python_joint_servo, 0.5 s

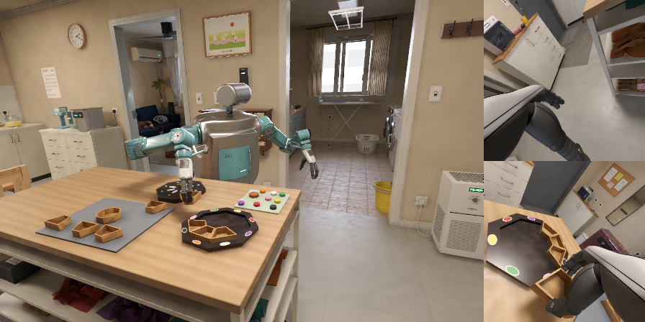R joints 97 71 -71 110 60 -85 60, 558 -395 943, -1 0 -100, 92 -40 -1, 54, tips 15 10 124, 21 79 125, 4 79 125. L joints -18 47 39 144 57 -92 20, 333 387 815, -19 0 -98, -98 0 19, 96, tips 15 12 123, 21 -106 124, 4 -106 125. Torso joints 187. Base. Camera 1467 -647 1337, -85 45 -28, 48 88 -4
right.servo_j([1.689, 1.240, -1.234, 1.924, 1.052, -1.482, 1.056])
right.gripper.move(0.054)
right.move_thumb(0.015, 0.010, 0.124)
right.move_index(0.021, 0.079, 0.125)
right.move_middle(0.004, 0.079, 0.125)
left.servo_j([-0.323, 0.827, 0.689, 2.511, 0.998, -1.613, 0.349])
left.gripper.move(0.096)
left.move_thumb(0.015, 0.012, 0.123)
left.move_index(0.021, -0.106, 0.124)
left.move_middle(0.004, -0.106, 0.125)
torso.move(0.187)
base.move(0.000, 0.000, 0.000)

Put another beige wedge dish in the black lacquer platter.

right.servo_j([1.693, 0.951, -1.256, 1.661, 1.010, -1.408, 0.932])
right.gripper.move(0.039)
right.move_thumb(0.016, 0.023, 0.124)
right.move_index(0.021, 0.070, 0.124)
right.move_middle(0.004, 0.073, 0.124)
left.servo_j([-0.323, 0.826, 0.691, 2.513, 1.000, -1.614, 0.349])
